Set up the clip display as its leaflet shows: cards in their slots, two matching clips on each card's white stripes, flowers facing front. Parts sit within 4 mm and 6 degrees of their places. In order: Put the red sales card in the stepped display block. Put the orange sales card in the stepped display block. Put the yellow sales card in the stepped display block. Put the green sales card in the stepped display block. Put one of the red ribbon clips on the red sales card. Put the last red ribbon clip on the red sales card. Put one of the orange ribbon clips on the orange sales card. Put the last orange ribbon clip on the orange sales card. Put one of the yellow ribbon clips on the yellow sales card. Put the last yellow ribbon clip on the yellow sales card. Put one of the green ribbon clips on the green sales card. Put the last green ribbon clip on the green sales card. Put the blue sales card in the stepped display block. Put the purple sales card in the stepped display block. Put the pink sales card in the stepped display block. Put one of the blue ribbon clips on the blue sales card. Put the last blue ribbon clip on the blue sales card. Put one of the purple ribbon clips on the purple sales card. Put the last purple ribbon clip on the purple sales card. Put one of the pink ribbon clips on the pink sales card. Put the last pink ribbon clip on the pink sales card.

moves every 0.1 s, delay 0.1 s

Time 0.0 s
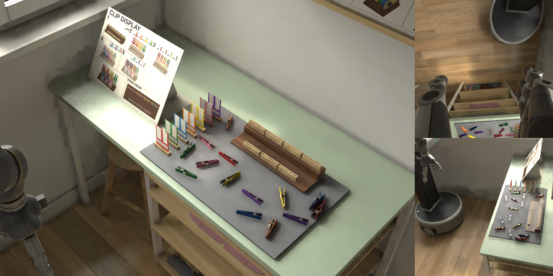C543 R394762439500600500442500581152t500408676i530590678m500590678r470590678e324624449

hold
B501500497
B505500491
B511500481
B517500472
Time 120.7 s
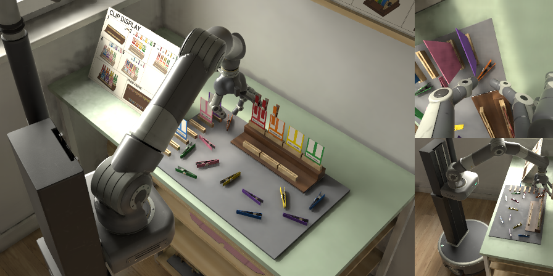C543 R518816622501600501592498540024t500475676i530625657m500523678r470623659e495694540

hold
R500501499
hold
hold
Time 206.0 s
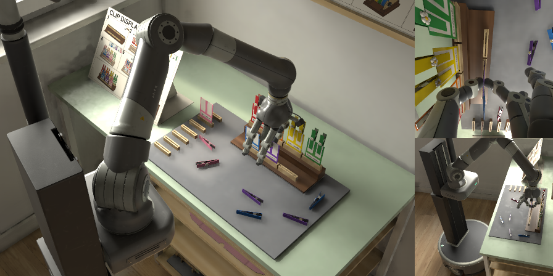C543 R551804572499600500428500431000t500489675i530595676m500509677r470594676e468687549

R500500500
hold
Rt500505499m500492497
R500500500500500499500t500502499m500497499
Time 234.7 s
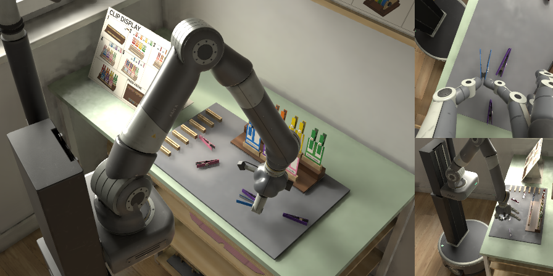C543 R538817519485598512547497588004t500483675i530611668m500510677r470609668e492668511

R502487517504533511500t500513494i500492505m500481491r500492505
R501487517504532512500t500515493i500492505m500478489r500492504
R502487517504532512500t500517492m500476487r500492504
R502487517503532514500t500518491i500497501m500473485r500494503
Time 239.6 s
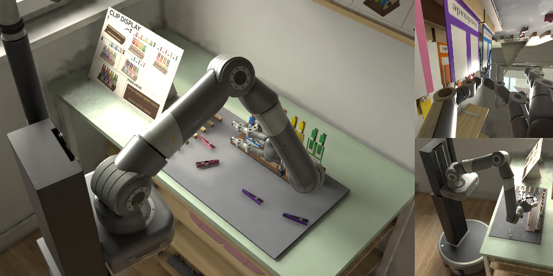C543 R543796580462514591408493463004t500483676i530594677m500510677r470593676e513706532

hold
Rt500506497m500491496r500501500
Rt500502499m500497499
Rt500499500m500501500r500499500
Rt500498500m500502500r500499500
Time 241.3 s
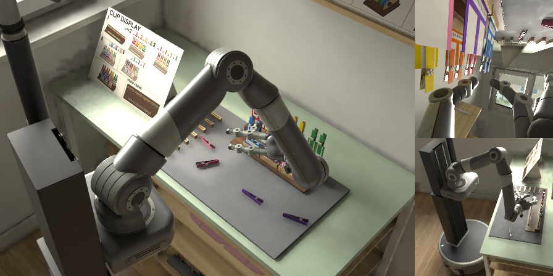C543 R544789575462520590409510460023t500476676i530624657m500522678r470624658e510698528

R499502485502490467500e489484497
R499502486501488468500e489483496
R499502486501487469500e489483495
R499503485501486469500e489483495
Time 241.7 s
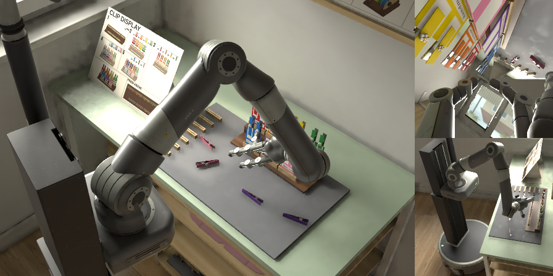C543 R543790569463536585431551448023t500476676i530624657m500522678r470625657e506690527

R499503485500485469500e488483495
R498502486500483470500e487483495
R498502486500482471500e487485495
R499502486500481472500
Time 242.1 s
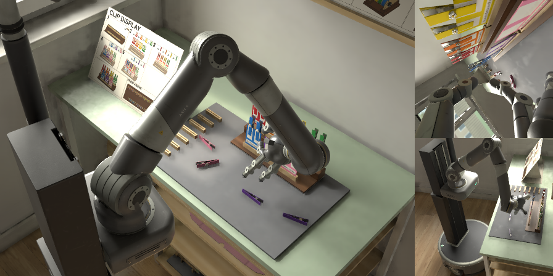C543 R543792562465552578476575438023t500476676i530624657m500522678r470625657e501683524

R499502486500480473500
R498503486499479473500
R498503486499478474500
R498502486499477475500
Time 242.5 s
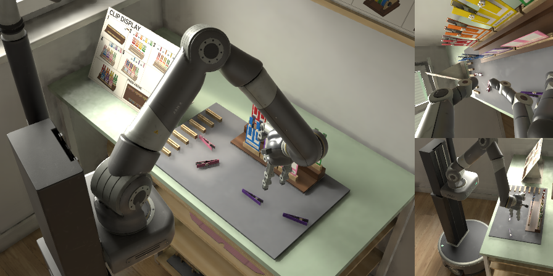C543 R542793555469567568528574439023t500476676i530624657m500522678r470625657e496677521

R499503486498476476500
R498503486498475477500
R498503486497474479500e487490497
R498503486497473480500e487491498
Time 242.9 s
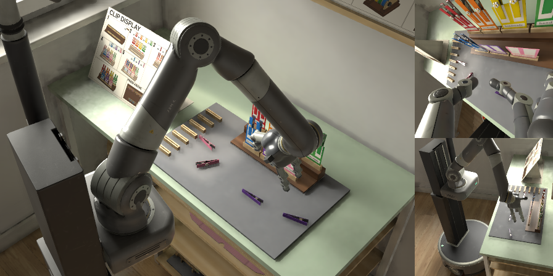C543 R541795549474579556573554458023t500475676i530624657m500522678r470625657e490671518

R499503487497472480500
R499503486496472481500
R498504485495471483500
R498504486495470484500
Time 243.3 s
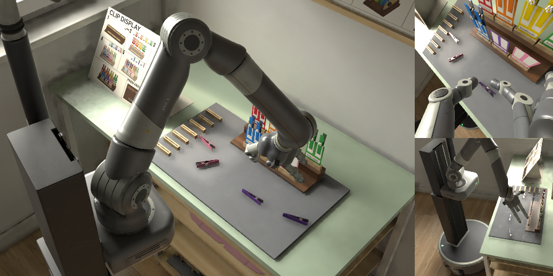C543 R541797542479589541596526493023t500476676i530624657m500522678r470625657e485666516

R498505487495470485500
R498506487494469486500
R498507486494469488500
R499507487494470489500e493498502
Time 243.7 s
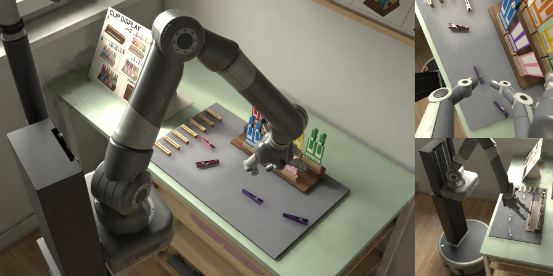C543 R540799536485595526593505538023t500475676i530624657m500522678r470625657e481663513

R499512488494473492500
R498519491494479494500
R500528494496488496500
R500532498498494498500
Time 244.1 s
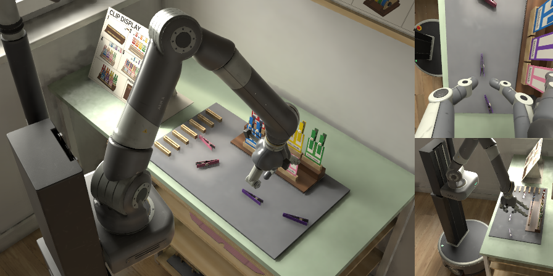C543 R540805530490599512570499571023t500476676i530624657m500522678r470625657e480664515

R500527499
R500517500
R499508500
R500503500
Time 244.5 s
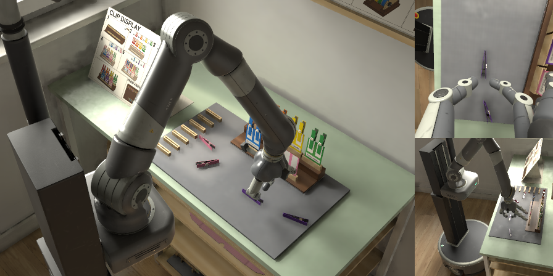C543 R540816530490599510566499575023t500476676i530624657m500522678r470625657e486669519

hold
hold
hold
R500503500
R500507500500501500500
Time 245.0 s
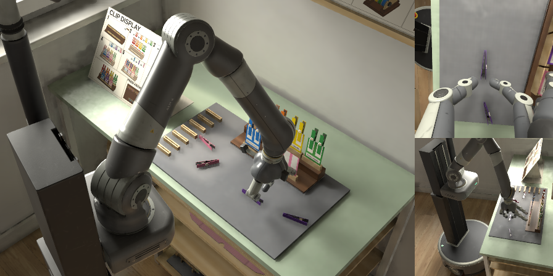C543 R540817530491599510566499575023t500476676i530624657m500522678r470625657e487670520

R500512499
R500515499501501500500
R500514500
R500511499
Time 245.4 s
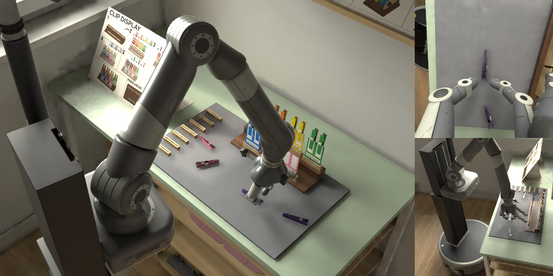C543 R540822530491599511567499574023t500476676i530624657m500522678r470625657e490672521

R500508500
R500505500
hold
hold
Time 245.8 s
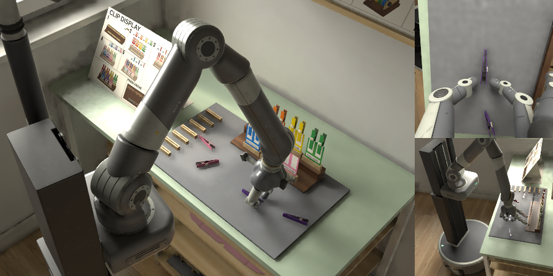C543 R540826529491599511567498574023t500476676i530624657m500522678r470625657e493674521

Rt500501500m500499500
Rt500505500m500496500
hold
Rm500496500
Rt500505500m500496500
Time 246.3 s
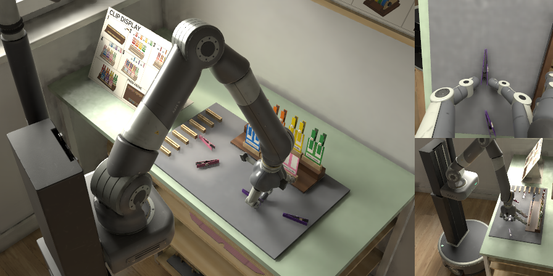C543 R540826529491599511568498574017t500478676i530624657m500519678r470625657e492674521

Rt500505500m500496500
Rt500505500m500496500
Rt500506500m500499500
R501499501t500508497i500498502m500490496r500497502
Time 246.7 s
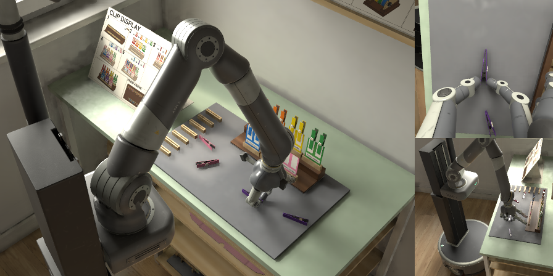C543 R540825529491599511568499574012t500481677i530624657m500516678r470625657e492674521

R501497501t500515493i500494505m500478490r500493506
R501491501500502500500t500520490i500493506m500469484r500493506e493496500
R500483501501504501500i500492506r500492506e489493498
R501476504502509503500t500514494i500492506m500480491r500492506
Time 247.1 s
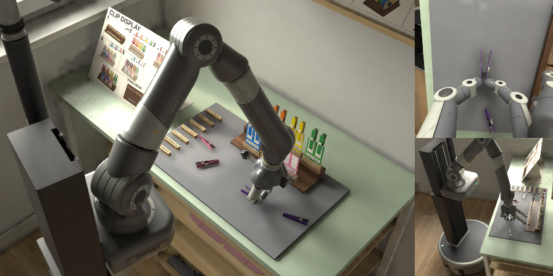C543 R540823530491599511569498572003t500485675i530619662m500511676r470618662e491673521

R502471506503516505500t500510496i500492506m500485494r500492506
R503467509505524508500t500512495i500492505m500482492r500492505
R504466511506529511500t500514494i500492505m500479490r500492505
R505467512506531513500t500516493i500492505m500476488r500492505
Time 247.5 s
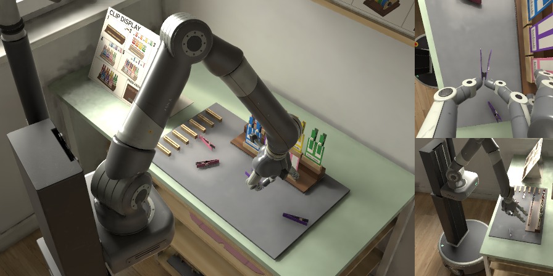C543 R541809533487597520587502549003t500485675i530609669m500511677r470608669e486668518

R505470512505531515500t500518491i500492505m500473486r500492505
R504476512505530516500i500492504r500492504
R504481512504530517500i500494503r500495502e506503502
R504486513504529518500t500518492i500495502r500497501e509507505
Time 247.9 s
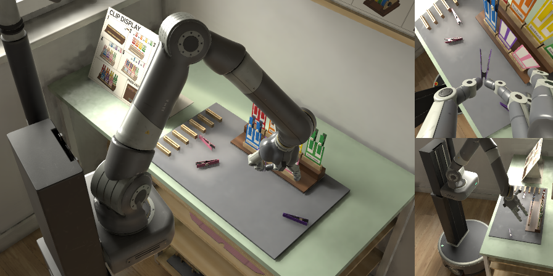C543 R543797539479591536598520505002t500485675i530599674m500511676r470598675e485666514

R504490513503528519500i500496502r500497501
R504493512503528520500
R504493512502527521500
R504493512502526522500
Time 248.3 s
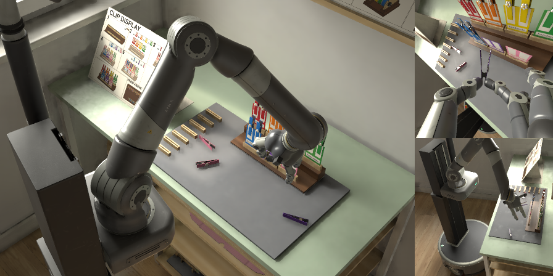C543 R544792545472582550581548466002t500486675i530595676m500511676r470595676e489669516

R504493512501525523500
R504493512501524524500
R504493513500523525500
R504493513500522526500
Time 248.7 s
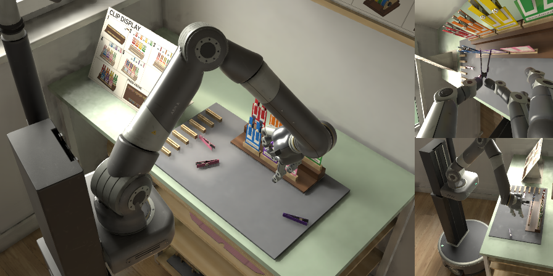C543 R546789550466570562541571443002t500486675i530594677m500511676r470595676e495674518

R504493512500521526500e513515507
R503493512499520528500
R503493513498519528500
R504493513498517529500
